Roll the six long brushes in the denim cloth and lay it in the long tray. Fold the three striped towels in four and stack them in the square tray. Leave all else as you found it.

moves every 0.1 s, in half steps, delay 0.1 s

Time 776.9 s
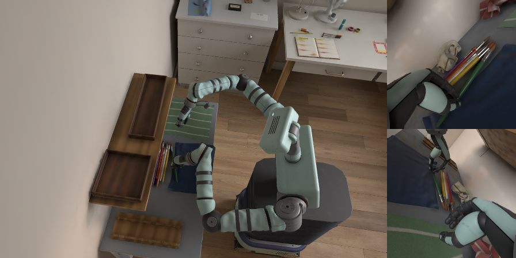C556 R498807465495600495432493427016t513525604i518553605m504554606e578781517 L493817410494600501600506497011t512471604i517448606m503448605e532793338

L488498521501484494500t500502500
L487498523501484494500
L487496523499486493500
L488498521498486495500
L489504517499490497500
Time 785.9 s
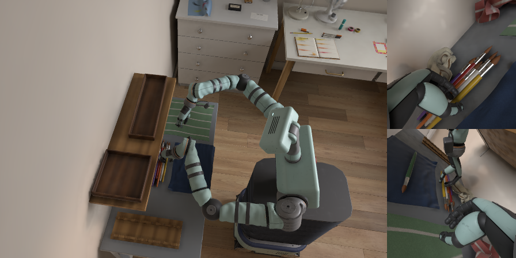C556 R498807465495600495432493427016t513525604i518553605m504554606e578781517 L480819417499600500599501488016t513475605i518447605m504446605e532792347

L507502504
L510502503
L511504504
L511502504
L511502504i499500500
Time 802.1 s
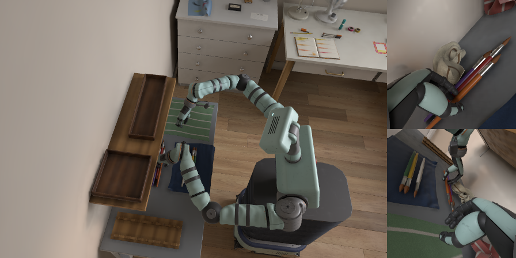C556 R498807465495600495432493427016t513525604i518553605m504554606e578781517 L473819411500600500599500488016t513475605i518446606m503446606e532793344

L509502505
L510502503m501500500
L511502504i500501500
L512504502
L512504502
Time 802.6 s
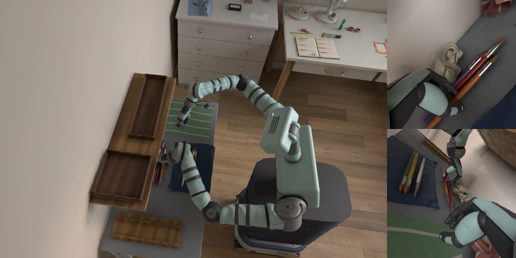C556 R498807465495600495432493427016t513525604i518553605m504554606e578781517 L475820413500600500599500488017t513475605i518446606m504446605e532794345

L512506502
L512506502
Lm499501500
hold
L504498497
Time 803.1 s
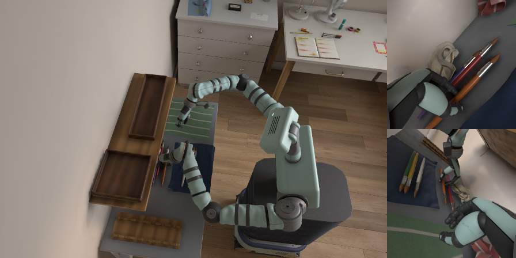C556 R498808465495600495432493427016t513525604i518553605m504554606e578781517 L477822413500600500599500488016t512475605i518447606m504446605e532795345

hold
Lt500497500i500504500m500503500
Lt500494500i500506500m500505500
Li500506500
Lt500494500i500507500m500505500
Lt500497499i500504499m501501500
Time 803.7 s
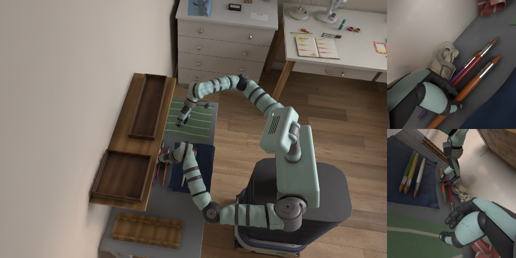C556 R498807465495600495432493427016t513525604i518553605m504554606e578781517 L477822413500600500599500488009t512472605i518450606m503450606e532795345

Lt501493498i499506498m501502499
Lt501492497i499506497
Lt501490497i499507497m500504498
hold
hold
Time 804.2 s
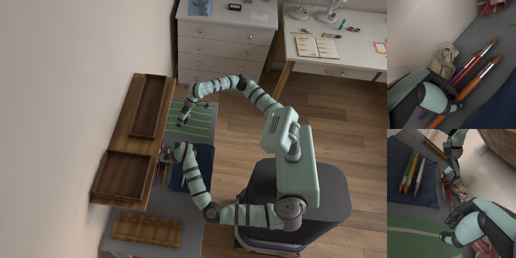C556 R498807465495600495432493427016t513525604i518553605m504554606e578781517 L477822413500600500599500488007t513471605i518451606m504451605e532795345

L501488498
L503478499
L514478499
L526484498500502500500
L533488498
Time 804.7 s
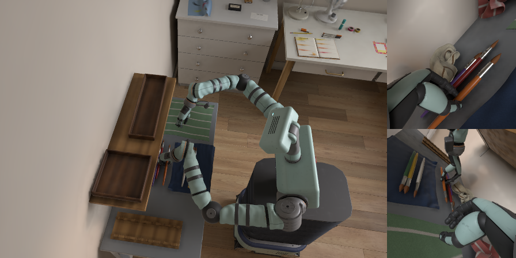C556 R498807465495600495432493427016t513525604i518553605m504554606e578781517 L479819414500600500599500488007t513471605i518452606m503451605e532794345

L536492497502502501500
L536496497
L535498499500502500500
L536498502
L537500500
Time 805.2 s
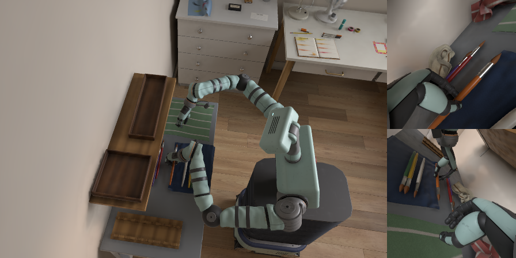C556 R498807465495600495432493427016t513525604i518553605m504554606e578781517 L488818414499600500599501486007t513471605i518452606m503451605e532796341

L535502499
L533504498
L531508497
L530510496
L526506494
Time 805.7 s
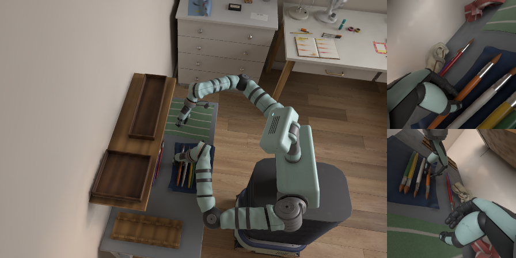C556 R498807465495600495432493427016t513525604i518553605m504554606e578781517 L497821414499600500599501486007t513471605i518452606m503451605e533799339

L523500495
L515498497
hold
hold
hold
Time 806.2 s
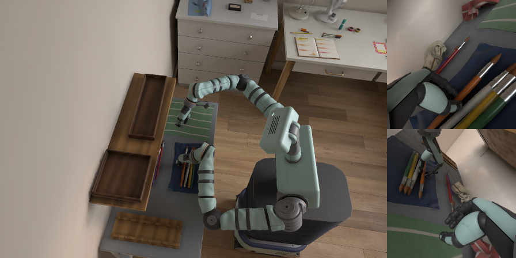C556 R498807465495600495432493427016t513525604i518553605m504554606e578781517 L500821413500600500599500486007t513471605i518452606m503451605e533799339

L504496497t500495499i500503499m500502499
Lt500499500i500501500m500501500
Lt500501500i500499500m500499500
Lt500501500i500498500m500498500
Lt500502500i500497500m500497500
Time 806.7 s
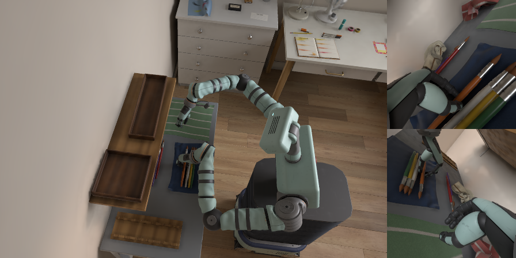C556 R498807465495600495432493427016t513525604i518553605m504554606e578781517 L500821413500600500599500486009t512473605i518450606m503451606e533799339

Lt500503500i500497500m500497500
Lt500504500i500497500m500497500
hold
Lt500502500
hold
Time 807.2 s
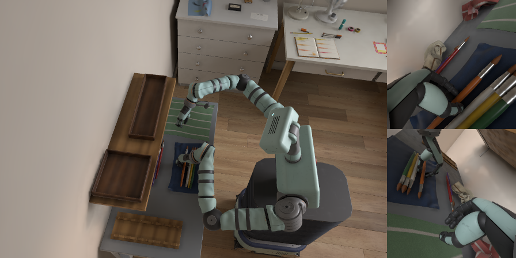C556 R498807465495600495432493427016t513525604i518553605m504554606e578781517 L500821413500600500599500486017t512476605i518446606m503447605e533799339

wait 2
L501492498
L501482498
L493474501t500500499i500499500
L479472504t500499500
L467478509i500500499
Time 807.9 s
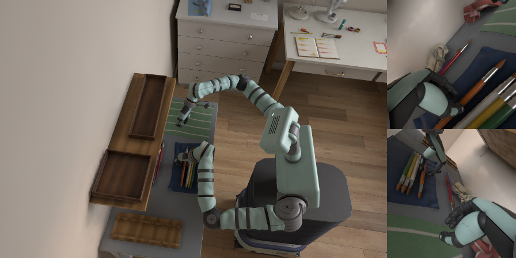C556 R498807465495600495432493427016t513525604i518553605m504554606e578781517 L499818414500600500599500486017t512476605i518446606m503447605e533797339

L456488512500498500500t500499500
L451492514
L451494514
L451494514502498501500
L451494514
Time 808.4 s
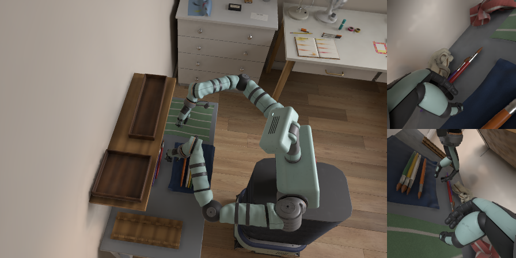C556 R498807465495600495432493427016t513525604i518553605m504554606e578781517 L486816418501600500599499487016t512475605i518446605m503447605e532794346

L452498512501498503500
L451500510
L459504507
L473504503
L484504500
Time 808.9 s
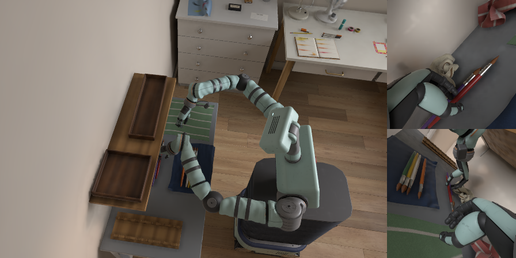C556 R498807465495600495432493427016t513525604i518553605m504554606e578781517 L473817421500600500599499488016t512475605i518446605m503446605e533790354

hold
hold
hold
hold
L504504497
L504510497
